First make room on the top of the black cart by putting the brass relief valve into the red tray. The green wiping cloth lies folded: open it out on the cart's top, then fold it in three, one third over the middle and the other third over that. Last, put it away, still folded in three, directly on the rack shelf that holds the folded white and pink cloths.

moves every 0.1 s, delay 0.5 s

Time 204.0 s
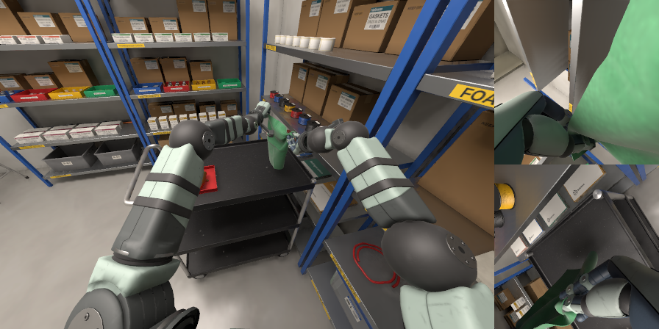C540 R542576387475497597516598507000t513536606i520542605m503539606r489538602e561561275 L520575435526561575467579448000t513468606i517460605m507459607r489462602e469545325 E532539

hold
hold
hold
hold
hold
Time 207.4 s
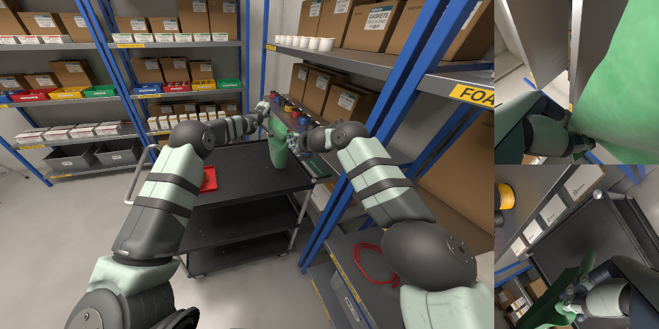C540 R542576387475497597516598507000t513536606i520542605m503539606r489538602e561561275 L520575435526561575467579448000t513468606i517460605m507459607r489462602e469545325 E532539

hold
hold
hold
hold
hold
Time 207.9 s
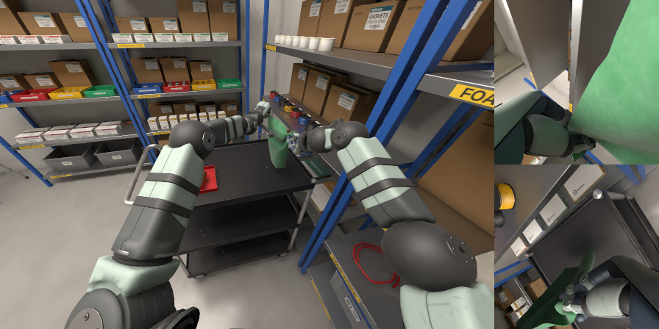C540 R542576387475497597516598507000t513536606i520542605m503539606r489538602e561561275 L520575435526561575467579448000t513468606i517460605m507459607r489462602e469545325 E532539

R500500497500501504500
R499500497499502507500
R499499497498504511500
R499498496497505514500
R498499496496506516500
R499499496496506517500
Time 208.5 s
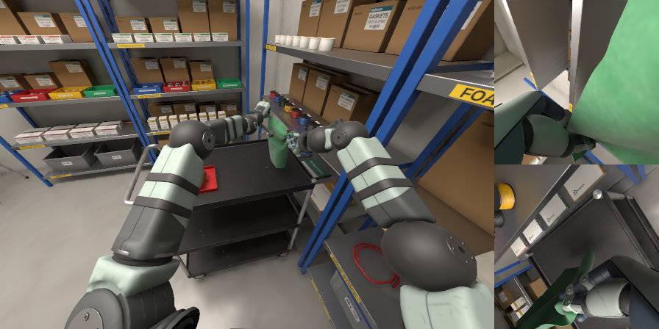C540 R542576387475497597516599507000t513536606i520542605m503539606r489538602e561561275 L520575435526561575467579448000t513468606i517460605m507459607r489462602e469545325 E532539

R499499496496506518500
R499499496496506517500
R499499496497506514500
R498498496498505511500e486494499
R500498496498504510500e489496500
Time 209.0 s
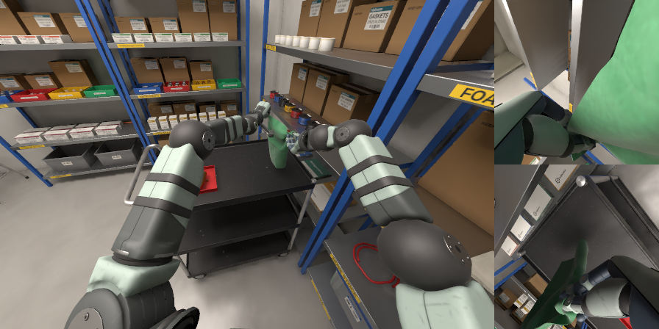C540 R541575387485497599492600501000t513536606i520542605m503539606r489538602e557560275 L520575435526561575467579448000t513468606i517460605m507459607r489462602e469545325 E532539

R500499495498504510500e493499500
R501501494496505514500e501501500
R500500495496506517500e506502501
R500499495496506518500e509502500
R499499495496505518500e511503500
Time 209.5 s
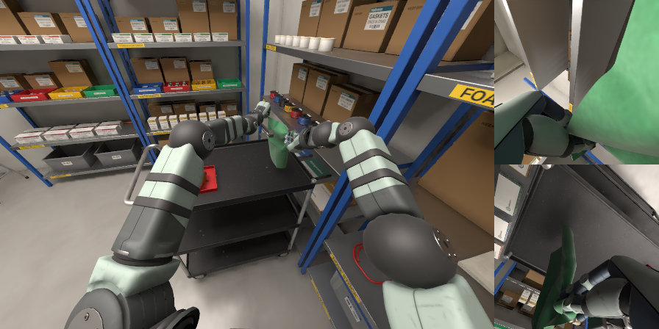C540 R541575388495500600466594498000t513536606i520542605m503539606r489538602e549556275 L520575435526561575467579448000t513468606i517460605m507459607r489462602e469545325 E532539

R499499496497505518500e516504500
R499499496498505518500e517506500
R500499496498505518500e515507500
R500500495497504518500
R499499496497504518500
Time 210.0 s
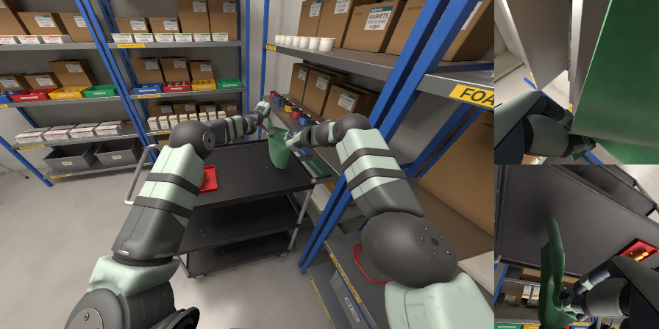C540 R541575387503507600441581496000t513536606i520542605m503539606r489538602e552556275 L520575435526561575467579448000t513468606i517460605m507459607r489462602e469545325 E532539

R499499496498505518500
R499499496498505518500
R500499496498505518500
R500499497498504517500
R500499497498504514500
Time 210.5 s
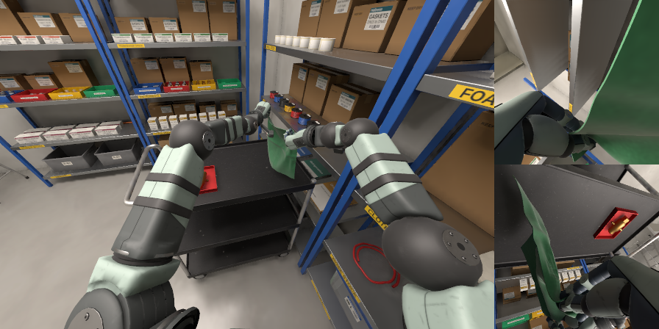C540 R541575387508514599418557499000t513536606i520542605m503539606r489538602e560559275 L520576435526561575467579448000t513468606i517460605m507459607r489462602e469545325 E532539

R498499497499503510500
R499499496499502507500
hold
hold
hold
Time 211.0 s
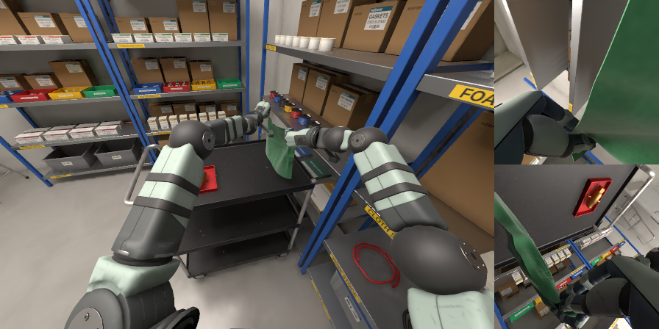C540 R541575387511522597404528505000t513536606i520542605m503539606r489538602e566565274 L520576435526561575467579448000t513468606i517460605m507459607r489462602e469545325 E532539

hold
hold
R499500497
hold
hold
